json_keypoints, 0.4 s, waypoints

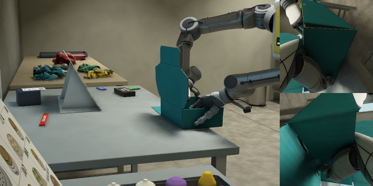R 637 -105 800, 72 1 -69, 8 99 9, 0, tips 19 50 130, 24 64 134, 6 62 133, -11 63 131. L 624 132 807, 72 1 -69, -1 100 0, 10, tips 16 -37 133, 25 -63 134, 7 -64 133, -12 -66 130. Base. Camera 1225 1448 1182, -27 -95 -18, -96 27 0
{"right": {"points": [550.1, -105.5, 882.6, 636.2, -114.5, 798.9, 637.8, -94.6, 800.8], "thumb": [18.8, 49.7, 130.0], "index": [23.5, 64.1, 133.8], "middle": [5.8, 61.6, 132.9], "ring": [-10.9, 62.7, 131.3]}, "left": {"points": [537.9, 131.0, 889.9, 624.3, 146.8, 806.8, 624.6, 116.3, 806.9], "thumb": [16.5, -37.2, 132.7], "index": [24.6, -63.3, 133.9], "middle": [6.7, -64.5, 133.5], "ring": [-11.5, -65.5, 129.8]}, "base": [0.0, 0.0, 0.000]}

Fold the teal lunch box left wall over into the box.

{"right": {"points": [549.9, -106.5, 869.4, 636.6, -116.3, 786.5, 638.1, -96.4, 788.1], "thumb": [18.8, 63.6, 122.8], "index": [22.4, 51.6, 129.5], "middle": [6.6, 59.7, 131.6], "ring": [-11.0, 62.6, 131.3]}, "left": {"points": [538.9, 134.2, 881.3, 626.4, 150.2, 799.3, 626.5, 118.9, 799.2], "thumb": [16.5, -38.1, 132.6], "index": [24.5, -64.6, 133.9], "middle": [6.7, -66.8, 133.5], "ring": [-11.5, -66.6, 129.9]}, "base": [0.2, 0.1, 0.000]}
